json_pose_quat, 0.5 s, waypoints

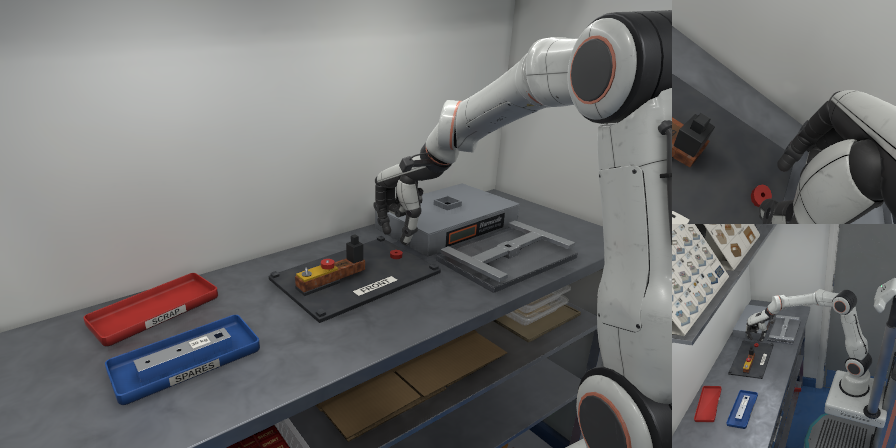R 693 -82 77, 3 1 -100, 99 16 3, 21, tips 21 36 177, 21 97 178, 9 60 103, -14 58 93, -30 56 84. Base. Camera -151 450 531, 83 -38 -40, -43 -90 -3
{"arm": {"position": [0.693, -0.082, 0.077], "rotation": [0.010, 0.648, 0.762, 0.014], "gripper": 0.021, "thumb": [0.021, 0.036, 0.177], "index": [0.021, 0.097, 0.178], "middle": [0.009, 0.060, 0.103], "ring": [-0.014, 0.058, 0.093], "little": [-0.030, 0.056, 0.084]}, "base": [0.000, 0.000, 0.000]}

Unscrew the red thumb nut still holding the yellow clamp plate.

{"arm": {"position": [0.673, -0.010, 0.134], "rotation": [0.015, 0.645, 0.764, 0.022], "gripper": 0.040, "thumb": [0.021, 0.024, 0.177], "index": [0.021, 0.109, 0.178], "middle": [0.009, 0.061, 0.105]}}
